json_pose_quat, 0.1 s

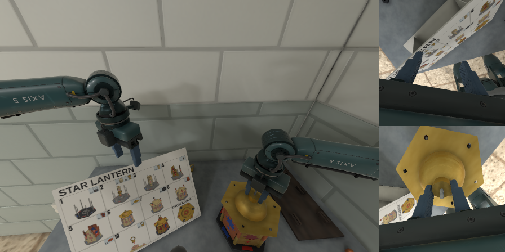R 345 -232 208, 0 -1 -100, -73 -68 0, 31. L 414 157 333, 0 1 -100, -52 -85 -1, 68. Base. Camera 119 -6 619, 85 -6 -53, -7 -100 0
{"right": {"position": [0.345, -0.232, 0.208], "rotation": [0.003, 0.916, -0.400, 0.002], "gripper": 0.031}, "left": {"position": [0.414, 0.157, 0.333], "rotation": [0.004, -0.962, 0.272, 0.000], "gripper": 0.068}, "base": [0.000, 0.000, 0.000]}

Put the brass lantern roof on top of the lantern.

{"right": {"position": [0.345, -0.232, 0.205], "rotation": [0.003, 0.916, -0.401, 0.002], "gripper": 0.022}, "left": {"position": [0.414, 0.158, 0.334]}}
